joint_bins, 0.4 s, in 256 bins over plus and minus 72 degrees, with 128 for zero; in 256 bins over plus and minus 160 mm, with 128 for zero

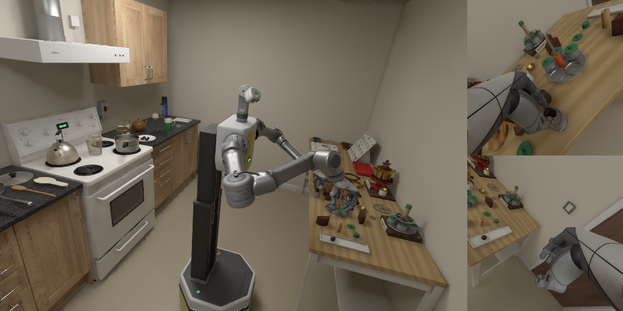R joints 37 84 -20 123 79 -72 31, 588 -388 1243, 0 0 -100, 96 30 0, 33, tips 15 26 134, 25 75 135, 7 75 135, -11 43 71. L joints 22 70 -49 105 41 -37 38, 597 416 909, 0 0 -100, -97 26 0, 10, tips 15 -31 134, 17 -67 136, 7 -47 74, -11 -45 66. Torso joints 855. Base. Camera 360 -1341 1772, -22 90 -37, 96 27 9

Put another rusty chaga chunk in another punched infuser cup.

128 128 128 128 128 128 128 80 128 128 128 128 128 128 128 128 128 128 128 128 127 126 128 126 127 129 127 29 127 132 129 128 124 129 128 128 128 128 128 128 128 128 128 128
